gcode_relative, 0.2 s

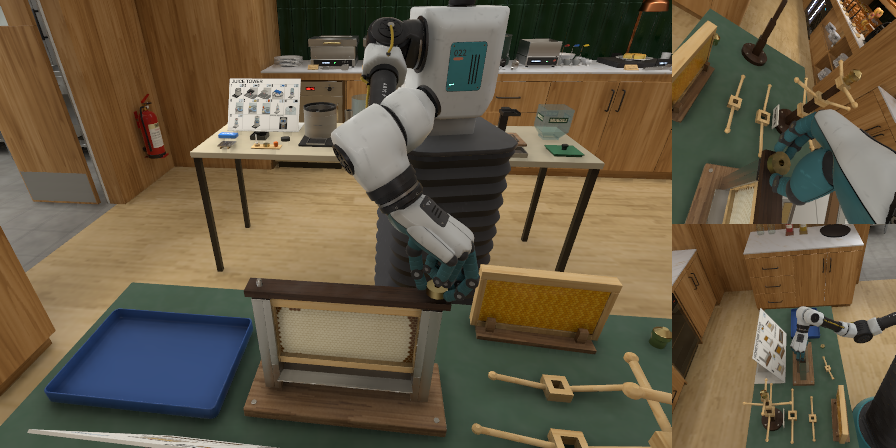R 605 -223 253, 0 0 -100, 51 86 0, 25, tips 13 27 124, 24 67 126, 5 67 126, -10 43 56, -22 42 51. Base. Camera 1013 -397 599, -86 7 -50, 9 100 -2

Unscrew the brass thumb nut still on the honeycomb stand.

G91 G1 X-1.7 Y0.8 Z0.1 A-0.3 B-0.1 C-23.5 S36.4
M100 (thumb) 0.2 -7.6 0.3
M100 (index) 0.2 6.9 0.3
M100 (middle) -0.1 6.5 0.6
M100 (ring) 0.1 -1.3 2.1
M100 (little) -0.4 -1.0 1.1
